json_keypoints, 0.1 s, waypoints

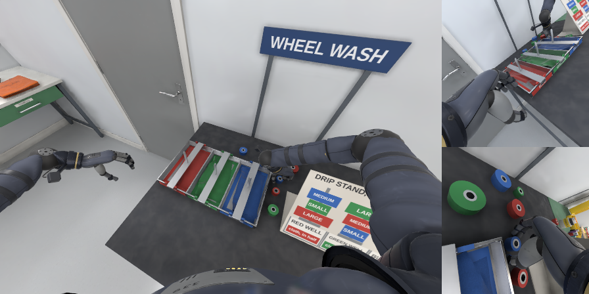R 454 -356 18, -20 -5 -98, 22 -98 1, 48, tips 15 15 125, 23 78 125, 6 79 125, -10 40 66, -22 39 60. L 504 343 167, -10 -34 -93, -50 83 -25, 60, tips 15 -9 124, 21 -84 125, 4 -84 125, -13 -84 122, -27 -86 109. Base. Head -8 50. Camera 127 -11 715, 64 -9 -77, -14 -99 0
{"right": {"points": [477.8, -349.8, 135.9, 446.7, -322.4, 18.2, 461.6, -389.1, 18.6], "thumb": [15.1, 15.1, 124.5], "index": [23.5, 78.3, 125.4], "middle": [6.3, 78.6, 125.2], "ring": [-9.9, 40.1, 66.3], "little": [-21.5, 39.4, 59.7]}, "left": {"points": [516.0, 383.6, 278.6, 483.5, 375.6, 156.6, 523.8, 309.4, 176.4], "thumb": [14.6, -9.0, 124.0], "index": [21.3, -84.2, 125.0], "middle": [4.3, -84.0, 125.2], "ring": [-12.7, -84.5, 121.7], "little": [-27.1, -86.4, 108.7]}, "base": [0.0, 0.0, 0.000], "head": [-0.138, 0.873]}

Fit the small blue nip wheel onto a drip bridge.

{"right": {"points": [477.6, -349.7, 136.9, 447.5, -327.2, 19.2, 460.3, -384.1, 19.5], "thumb": [15.1, 20.1, 124.5], "index": [23.5, 73.4, 125.4], "middle": [6.3, 73.6, 125.2], "ring": [-10.0, 41.0, 65.9], "little": [-21.2, 39.4, 60.1]}, "left": {"points": [516.4, 383.3, 278.7, 484.0, 375.2, 156.8, 524.0, 309.3, 176.5], "thumb": [14.6, -9.1, 124.0], "index": [21.3, -84.3, 124.9], "middle": [4.4, -84.1, 125.2], "ring": [-12.6, -83.8, 121.7], "little": [-27.1, -85.6, 109.3]}, "base": [0.2, 0.0, 0.000], "head": [-0.129, 0.872]}
